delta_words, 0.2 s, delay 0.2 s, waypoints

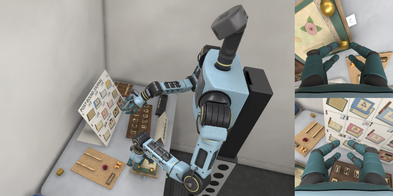R -50 886 939, -75 65 -13, -17 0 99, 16, tips 19 -16 131, 19 16 131, -19 16 131, -19 -16 131. L 33 1033 666, -6 100 5, -56 1 -83, 27, tips 18 21 131, 19 -22 131, -19 -20 131, -19 20 131. Base. Camera 1083, 6 64 76, 100 -9 0

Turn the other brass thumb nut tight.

R right 0 tipaway 0t500500500i500501500m500501500 L left 2 near 18 tipnear 1 ccw 62i500500500m500499500r500501500 B500500500
